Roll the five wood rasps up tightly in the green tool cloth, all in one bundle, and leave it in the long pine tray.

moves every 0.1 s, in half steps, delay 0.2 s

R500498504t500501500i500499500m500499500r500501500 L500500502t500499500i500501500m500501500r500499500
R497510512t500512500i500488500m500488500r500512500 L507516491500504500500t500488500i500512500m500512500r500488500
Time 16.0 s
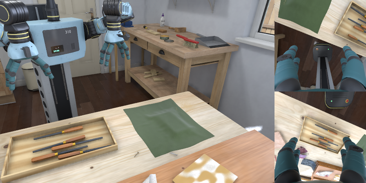C528 R407571405500600500569500572112t519434631i519566631m481566631r481434631e335516432 L477571464500600500431500428112t519566631i519434631m481434631r481566631e484528539

R495530529 L517544472500512500500
R493548541t500511500i500489500m500489500r500511500 L527568453500518500500t500489500i500511500m500511500r500489500
R492558549t500510499i500490499m500490499r500510499 L533582440500520500500t500489500i500511500m500511500r500489500
R490560554t500511500i500490500m500490500r500510500 L535588435498522500500t500489500i500511500m500511500r500489500
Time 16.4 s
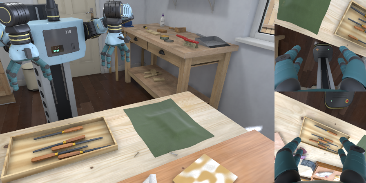C528 R407573408500600500569500572095t519445631i519556632m481556632r481444632e334516432 L478574461500600500428500430096t519555631i519444631m481444631r481556631e484529538

R491560556t500511500i500489500m500489500r500511500 L537590437498522498500t500489500i500511500m500511500r500489500
R492548547t500512500i500489500m500489500r500511500 L530574450498518498500t500489500i500511500m500511500r500489500
R496530531t500512500i500489500m500489500r500511500 L519546470498512498500t500489500i500511500m500511500r500489500
Rt500512500i500489500m500489500r500511500 L509522487t500489500i500511500m500511500r500489500
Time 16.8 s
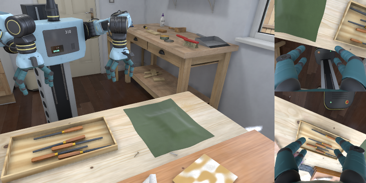C528 R406583415500600500569500572072t519457631i519545631m481545631r481455631e332517432 L484588451499600501421500439072t519543631i519455631m481455631r481545631e480537528

Rt500512500i500489500m500489500r500511500 Lt500488500i500511500m500511500r500489500
Rt500512500i500488500m500488500r500512500 Lt500488500i500512500m500512500r500488500
Rt500511500i500488500m500488500r500512500 Lt500488500i500512500m500512500r500488500
Rt500506500i500488500m500488500r500512500 Lt500494500i500512500m500512500r500488500
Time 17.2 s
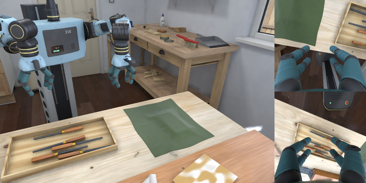C528 R405586418500600500569500572046t519471631i519533632m481533632r481467632e331518432 L485592448499600500418500442047t519530632i519467632m481467632r481533632e478541524

Rt500504500i500494500m500494500r500506500 Lt500495499i500506499m500506499r500494499
Ri500498499m500498499r500502499 Lr500498499
R498496504t500506499i500493498m500493498r500507498 L498496504t500494499i500507498m500507498r500493498
Rt500501500i500498500m500498500r500502500 Lt500499500i500501500m500501500r500499500
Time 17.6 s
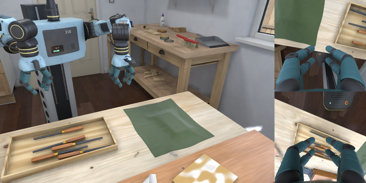C528 R405586418500600500569500572026t519480631i519522632m481522632r481478632e331518432 L485592448500600500418500442026t519521631i519478631m481478631r481522631e478541524

Ri500498500m500498500r500502500 Lt500496499i500508498m500508498r500492498
Lt500502501i500499501m500499501r500500501
hold
R500500504t500499500 L500500504
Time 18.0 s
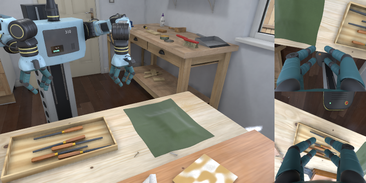C528 R405585418500600500569500572021t519482631i519519631m481519631r481481631e331518432 L485592448500600500418500442018t519517630i519483630m481483630r481518630e478540524

Lt500501500
Lr500501500
B506503497
B515507492
B526512486
B536515482
